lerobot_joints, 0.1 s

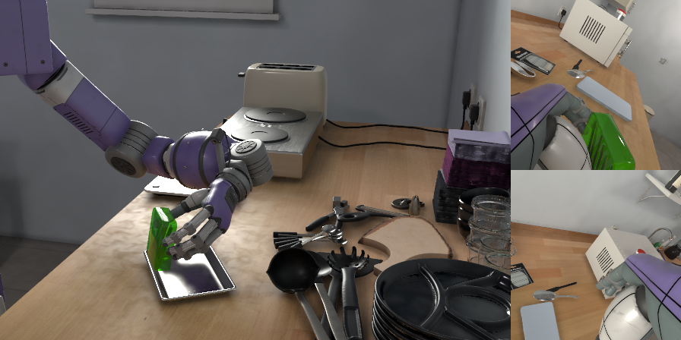R joints 147 3 -76 68 -93 104 -116, 459 71 1415, 0 0 -100, 100 0 0, 96, tips 15 -12 123, 21 106 124, 4 106 125, -13 107 122. L joints 16 40 24 84 107 -89 -6, 382 327 984, -21 -88 -43, -97 23 0, 71, tips 15 -4 125, 21 -89 125, 4 -90 125, -12 -84 122. Torso joints 492. Camera 1218 -45 1394, -80 52 -32, 54 84 2
{"right_j1.pos": 146.9, "right_j2.pos": 3.5, "right_j3.pos": -75.8, "right_j4.pos": 68.1, "right_j5.pos": -93.3, "right_j6.pos": 104.1, "right_j7.pos": -115.5, "right_grip.pos": 100, "right_thumb_x.pos": 14.9, "right_thumb_y.pos": -12.0, "right_thumb_z.pos": 123.1, "right_index_x.pos": 21.1, "right_index_y.pos": 105.6, "right_index_z.pos": 124.2, "right_middle_x.pos": 3.9, "right_middle_y.pos": 106.3, "right_middle_z.pos": 125.3, "right_ring_x.pos": -12.6, "right_ring_y.pos": 106.7, "right_ring_z.pos": 121.6, "left_j1.pos": 16.5, "left_j2.pos": 40.0, "left_j3.pos": 23.8, "left_j4.pos": 83.8, "left_j5.pos": 106.8, "left_j6.pos": -89.2, "left_j7.pos": -5.9, "left_grip.pos": 74, "left_thumb_x.pos": 15.1, "left_thumb_y.pos": -3.8, "left_thumb_z.pos": 124.6, "left_index_x.pos": 20.7, "left_index_y.pos": -89.0, "left_index_z.pos": 125.1, "left_middle_x.pos": 3.9, "left_middle_y.pos": -89.8, "left_middle_z.pos": 125.4, "left_ring_x.pos": -12.3, "left_ring_y.pos": -83.7, "left_ring_z.pos": 121.6, "t1.pos": 491.9}

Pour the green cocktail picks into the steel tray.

{"right_j1.pos": 146.9, "right_j2.pos": 3.5, "right_j3.pos": -75.8, "right_j4.pos": 68.1, "right_j5.pos": -93.3, "right_j6.pos": 104.1, "right_j7.pos": -115.5, "right_grip.pos": 100, "right_thumb_x.pos": 14.9, "right_thumb_y.pos": -12.0, "right_thumb_z.pos": 123.1, "right_index_x.pos": 21.1, "right_index_y.pos": 105.6, "right_index_z.pos": 124.3, "right_middle_x.pos": 3.9, "right_middle_y.pos": 106.3, "right_middle_z.pos": 125.3, "right_ring_x.pos": -12.6, "right_ring_y.pos": 106.7, "right_ring_z.pos": 121.6, "left_j1.pos": 19.2, "left_j2.pos": 39.1, "left_j3.pos": 23.1, "left_j4.pos": 76.9, "left_j5.pos": 110.5, "left_j6.pos": -92.3, "left_j7.pos": -6.5, "left_grip.pos": 58, "left_thumb_x.pos": 15.4, "left_thumb_y.pos": -15.8, "left_thumb_z.pos": 124.7, "left_index_x.pos": 21.1, "left_index_y.pos": -80.6, "left_index_z.pos": 125.2, "left_middle_x.pos": 4.1, "left_middle_y.pos": -86.4, "left_middle_z.pos": 125.3, "left_ring_x.pos": -12.3, "left_ring_y.pos": -83.4, "left_ring_z.pos": 121.6, "t1.pos": 491.9}
